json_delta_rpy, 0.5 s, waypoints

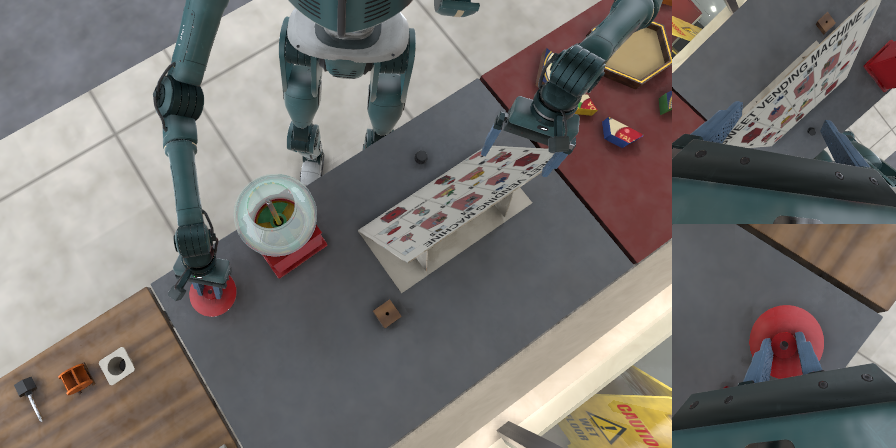R 662 -253 72, 40 -3 -92, -8 -100 -1, 32. L 366 361 322, 32 -8 -94, -26 -97 -1, 110. Base. Camera 734 52 1145, -24 -3 -97, -11 99 0

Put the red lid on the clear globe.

{"right": {"position": {"x": -124.6, "y": -29.9, "z": 141.7}, "rotation": {"roll": -0.3, "pitch": -0.3, "yaw": 18.2}, "grip": 0.01}, "left": {"position": {"x": -0.3, "y": 0.1, "z": 0.1}}, "base": {"forward": 0.0, "left": -0.1, "turn_left": 0.0}}
